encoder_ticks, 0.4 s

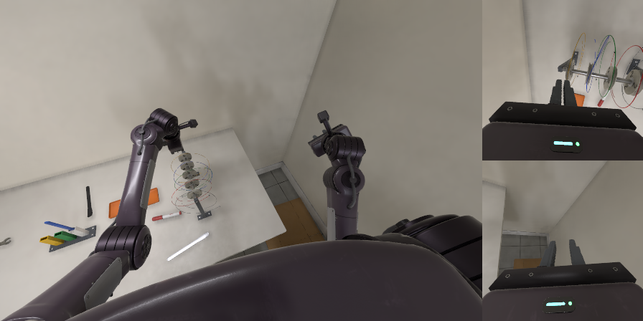R joints -12 -2 23 133 2 -67 -38, 477 -412 394, 73 -35 -59, 2 -85 53, 26. L joints 35 0 -13 71 -30 -88 -40, 656 115 283, 32 4 -95, -94 -12 -32, 4. Torso joints 945. Base. Camera 127 -20 846, 57 -15 -81, -26 -97 0
1909,2022,2306,3566,2067,1287,1613,26,2449,2045,1898,2860,1702,1050,1591,4,945,0,0,2048

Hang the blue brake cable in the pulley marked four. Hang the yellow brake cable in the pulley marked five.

1909,2024,2305,3564,2068,1287,1613,26,2431,2063,1875,2911,1705,1056,1607,26,945,0,0,2048
